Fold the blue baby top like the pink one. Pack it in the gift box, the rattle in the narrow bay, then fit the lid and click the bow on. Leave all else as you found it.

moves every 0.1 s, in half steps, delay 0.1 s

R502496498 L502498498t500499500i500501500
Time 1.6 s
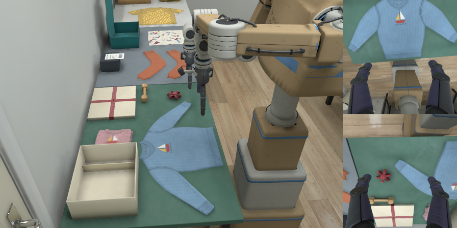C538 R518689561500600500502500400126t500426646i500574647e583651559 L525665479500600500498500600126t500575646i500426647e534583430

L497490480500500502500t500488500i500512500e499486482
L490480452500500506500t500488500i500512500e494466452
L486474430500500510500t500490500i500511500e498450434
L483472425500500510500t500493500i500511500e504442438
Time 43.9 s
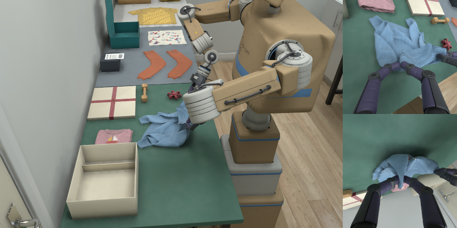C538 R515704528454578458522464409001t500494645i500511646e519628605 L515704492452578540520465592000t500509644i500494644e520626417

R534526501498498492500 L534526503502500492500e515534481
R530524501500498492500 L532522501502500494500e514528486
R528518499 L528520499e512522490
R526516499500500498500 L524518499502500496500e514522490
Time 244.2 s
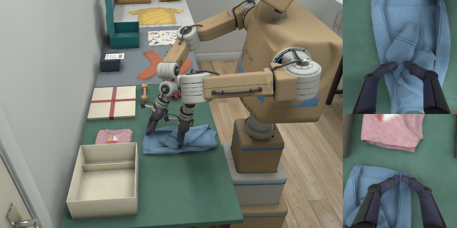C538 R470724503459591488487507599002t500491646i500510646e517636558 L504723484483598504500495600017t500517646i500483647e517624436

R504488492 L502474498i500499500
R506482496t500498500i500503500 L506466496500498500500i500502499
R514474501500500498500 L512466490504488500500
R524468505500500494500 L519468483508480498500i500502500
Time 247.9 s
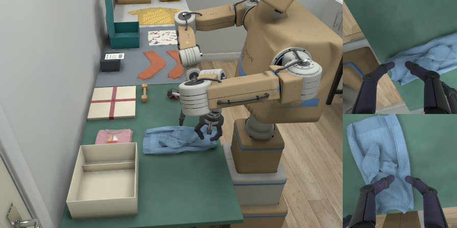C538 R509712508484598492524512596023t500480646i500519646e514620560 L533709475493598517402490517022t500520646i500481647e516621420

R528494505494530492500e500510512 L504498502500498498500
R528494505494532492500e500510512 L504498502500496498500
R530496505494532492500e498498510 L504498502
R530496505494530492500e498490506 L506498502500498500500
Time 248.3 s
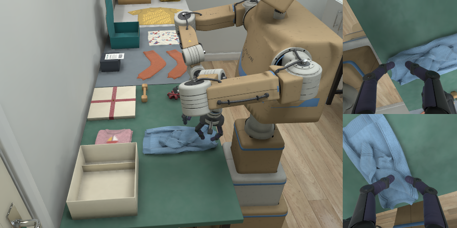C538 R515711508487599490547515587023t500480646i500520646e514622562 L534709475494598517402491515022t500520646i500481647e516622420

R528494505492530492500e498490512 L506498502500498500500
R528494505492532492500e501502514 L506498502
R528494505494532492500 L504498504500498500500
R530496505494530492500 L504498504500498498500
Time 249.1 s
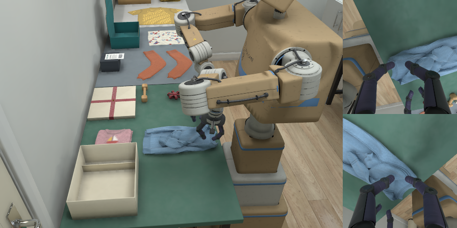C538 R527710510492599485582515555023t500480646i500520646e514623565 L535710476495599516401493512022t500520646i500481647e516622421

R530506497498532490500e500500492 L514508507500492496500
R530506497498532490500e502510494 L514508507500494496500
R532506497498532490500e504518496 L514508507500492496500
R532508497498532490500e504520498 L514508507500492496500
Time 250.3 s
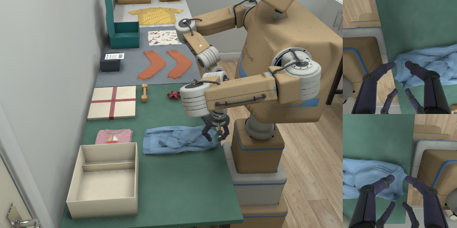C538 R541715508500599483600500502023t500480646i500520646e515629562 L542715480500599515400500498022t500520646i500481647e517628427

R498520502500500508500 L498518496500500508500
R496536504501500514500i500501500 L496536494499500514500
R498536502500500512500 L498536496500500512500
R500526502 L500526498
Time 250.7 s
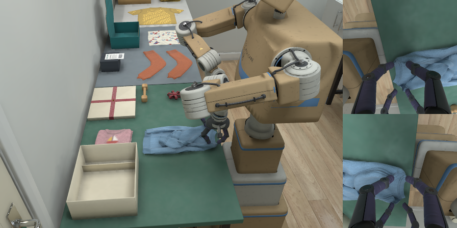C538 R541719509496599484600504502025t500479646i500520647e516632561 L541719479495599515400495498026t500522646i500479647e518631428

R502520502 L502520498
R502516502 L502518500
R502510502 L502510500
R502502500
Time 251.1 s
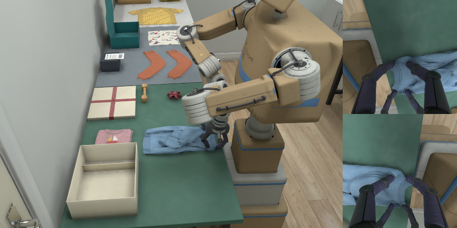C538 R540725509494598484600507502025t500479646i500521647e517636561 L541725479493599515400493498026t500522646i500479647e519636427

hold
hold
Rt500505500i500496501 Lt500495500i500505500
hold
Rt500505500i500495500
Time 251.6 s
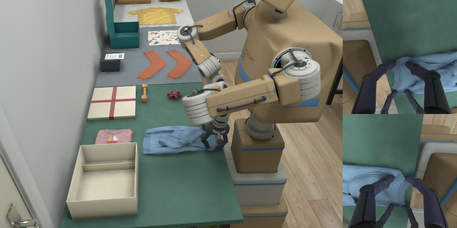C538 R540725509494598484600507502022t500481646i500519647e517636561 L541725479492599515400492498022t500520646i500481646e519636427

Rt500506500i500494500 L504502500t500495500i500505500
R502502500t500506500i500494500 Lt500495500i500505500
Rt500506500i500495500 Lt500501500i500505500
Rt500501500i500494500 Lt500501500i500505500
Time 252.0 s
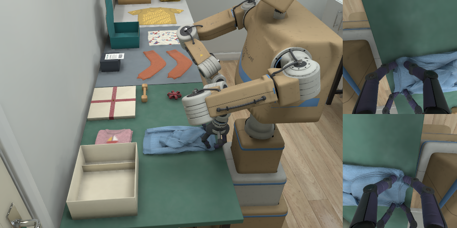C538 R540725509493598484600507502011t500486647i500514647e517636561 L540725479492598515400492498013t500516646i500486647e519636427

Ri500494500 Li500505500
Ri500494499 Li500505500
Ri500494499 Li500506500
Ri500494500 Li500506499
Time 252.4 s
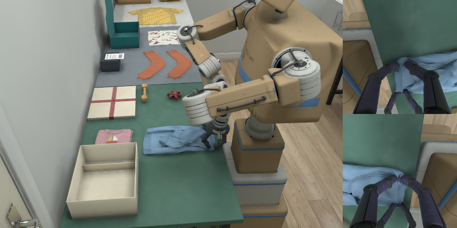C538 R540725509493598484600507502006t500486647i500508647e517636561 L541725479492598515400492498011t500518646i500490647e519636427

R502502500i500495500 Li500507499
Ri500494500 Li500507499
Rt500505499i500495498
Rt500508497i500490495 Lt500497499i500505498
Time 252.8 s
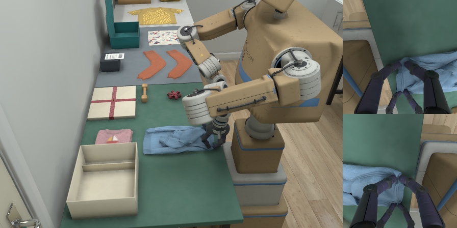C538 R540725509493598484600507502002t500485647i500504648e517636561 L541725479492598515400492498006t500518646i500496647e519636427

Rt500510497i500489494 Lt500493498i500509495
Lt500492498i500510495
Rt500510497i500488494 Lt500492498i500511495
Rt500514494i500481490 Lt500488496i500517491
Rt500517493i500477487 Lt500485494i500520488
R504500500t500517492 L504500500i500520488
R504498500 L502498500
R504496500 L502494500
R504492500 L502492498
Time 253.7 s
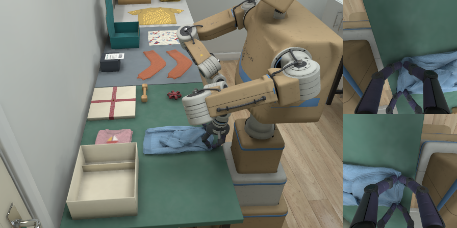C538 R540725509493598484600507502000t500487646i500504647e517636561 L541725479492598515400492498000t500515645i500498646e519636427

R502486500 L502486500
R502478500 L502480500
R502472502 L504474500
R502472500 L502470500
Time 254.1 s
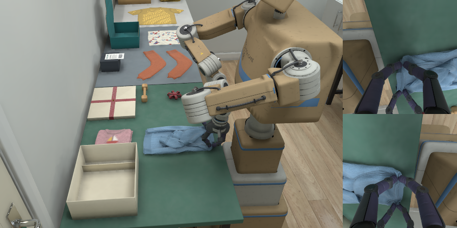C538 R540722509493598484600507502000t500487646i500504647e517634561 L541722479492599515400493498000t500515645i500498646e519634427

R502480500 L502478500
hold
hold
hold
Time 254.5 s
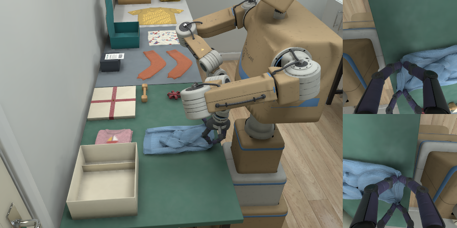C538 R540719509494598484600507502000t500487646i500504647e516632560 L541718479492599515400493498000t500515645i500498646e518631428

hold
hold
R504498498
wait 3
R494480502 L494480500e492466504
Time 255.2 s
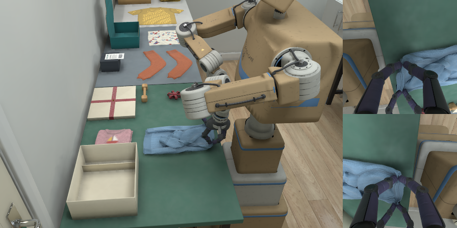C538 R540719509494598484600507502000t500487646i500504647e516632560 L541718479492599515400493498000t500515645i500498646e518631428

R484462503500500502500e488454504 L486462499498500502500e484442507
R480454503e486438501 L482454497e490444500
R482456501500500502500e490446502 L484456495500500502500e494456490
R480460501500500504500e492458508 L480460497500500504500
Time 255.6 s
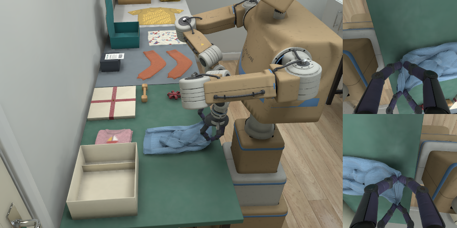C538 R537713509493598483600508502000t500487646i500504647e514624560 L538712479492599515400492499000t500515645i500498646e516622429

R478466501500500504500e496468510 L476468499500500504500
R474470501500500504500 L474470501500500504500
R474470499500500504500 L474468501500500504500
R474468499500500506500 L474468499498500506500
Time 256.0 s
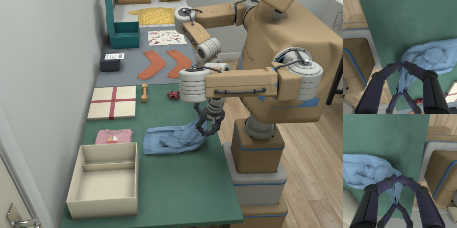C538 R532705509490598483599510502000t500487646i500504647e513616561 L533705478489598515401489499000t500515645i500498646e515615427

R474470499500500506500 L476470499498500506500e498464498
R470476499500500506500 L470476499500500506500e500460496
R464482499500500508500 L466482499500500506500e502468490
R462484499500500508500 L460484499500500508500
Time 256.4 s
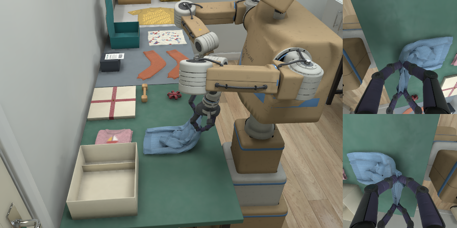C538 R526700509486598483599514502000t500487646i500504647e513611563 L526700478485598515401485499000t500515645i500498646e515608426

R460486499500500508500 L460484499500500508500
R460484499498500510500 L460484499500500510500
R462486499498500510500 L464486499500500510500
R460490499500500508500 L460492499500500510500
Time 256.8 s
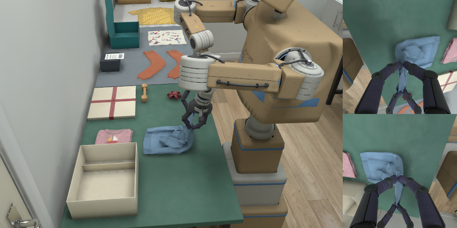C538 R517697509481597483598520502000t500487646i500504647e513609565 L517697478480597515402479499000t500515645i500498646e515604424

R460498499500500508500 L458498499500500508500
R460500499498500510500 L458500498498500508500
R458500500498502510500 L458500500500500508500
R458500500500502508500 L460500499500500510500
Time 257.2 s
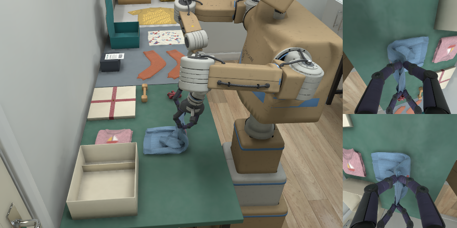C538 R507697509475595483597526502000t500487646i500504647e513609567 L508696478474595514404474499000t500515645i500498646e515604423

R460502499500500508500 L460502497500500510500
R462508499500500508500 L462508499500500508500
R464514499500500508500 L464512499500500506500
R466518499498500508500 L464516499500500508500
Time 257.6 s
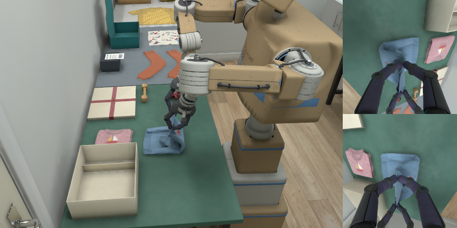C538 R498698509470594483595531501000t500487646i500504647e513610568 L498697478468594515405468499000t500515645i500498646e515606421

R466516499498500508500 L466516499500500508500
R466516499500500506500 L466516499500500508500
R466516499500500508500 L466516499500500508500
R466520499498500508500 L466522497500500506500
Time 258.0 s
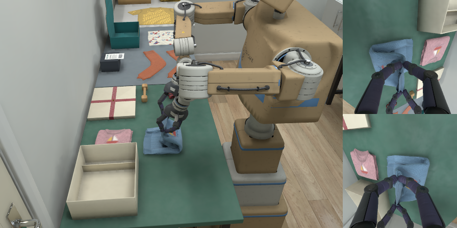C538 R490702509465592483594535501000t500487646i500504647e513614568 L490701478464592515407464499000t500515645i500498646e515610421

R464526499498500508500 L464526499500500508500
R464528499500500508500 L464526499500500508500
R468526499500500508500 L470526499500500508500
R482514499 L482514499
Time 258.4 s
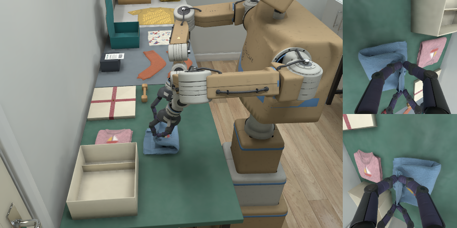C538 R481708508461590483592540501000t500487646i500504647e513618567 L482707477460590514409459499000t500515645i500498646e515614422

hold
hold
hold
hold
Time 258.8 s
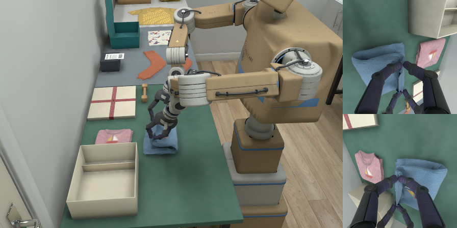C538 R479710508459590483591542501000t500487646i500504647e513620567 L479709477458589515410457499000t500515645i500498646e515616422

R492510500498500502500 L494510500500500502500
R484522501498500504500 L484524501500500504500
R482528499500500506500 L482528501500500506500
R484528499500500506500 L482526499
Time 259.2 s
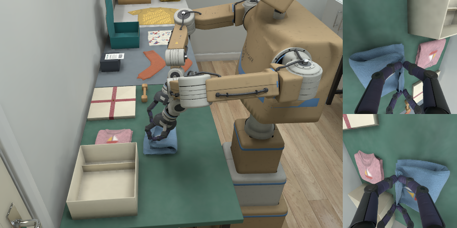C538 R477713508458589483590543501000t500487646i500504647e514622567 L477712477457589514410456499000t500515645i500498646e515618422

R488524498 L488524498500500504500
R492522500500500504500 L492522500500500504500
R492520500 L492520500500500504500
R492518500 L492518498
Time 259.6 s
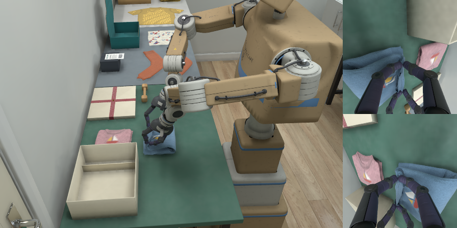C538 R473719508455588483589546501000t500487646i500504647e514626565 L474718477454588514411454499000t500515645i500498646e516623424

R496510500498500502500 L496510498500500502500
hold
L502498500
hold
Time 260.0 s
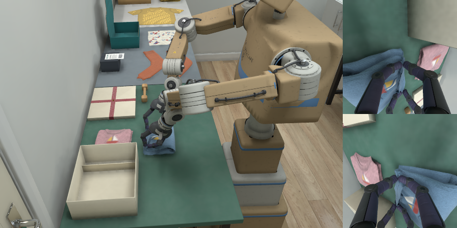C538 R472721508454587482588547501000t500487646i500504647e515628565 L472721477453587514412453499000t500515645i500498646e516625424

hold
hold
R498496500t500515493i500479488 L498494500t500487494i500519489
R492492500t500509496i500490494 L492492500t500492497i500507495
R490490498t500499499i500506499 L490490500t500499500i500492500
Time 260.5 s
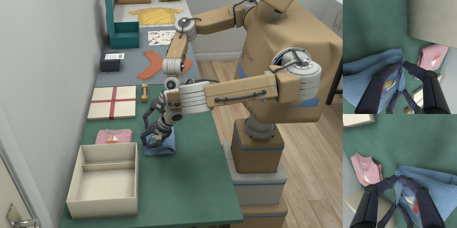C538 R471721508454587482588547501000t500487646i500504647e515628565 L472721477453587514412453499000t500515645i500498646e516625424

R490490498t500494500i500514500 L490490500t500503501i500484501
R490494498t500493500i500515500 L492494500t500505501i500484501
R490496498 L490496502i500489501
R486498497500500502500t500499500i500504500 L484498505500500502500i500495500
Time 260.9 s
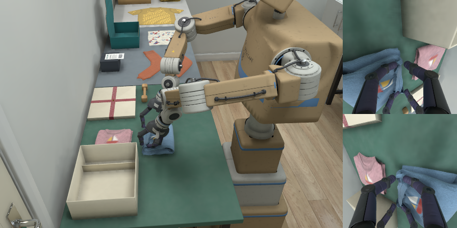C538 R469720508454587482588547501018t500482646i500516646e515627564 L469720477453587514412453499017t500518646i500484646e516624425

R476500493500500504500 L478500505500500504500
R472502493500500504500 L470502505500500506500i500499500
R472496493500500504500i500500501 L470496503
R482470501500500504500 L482470501i500500501
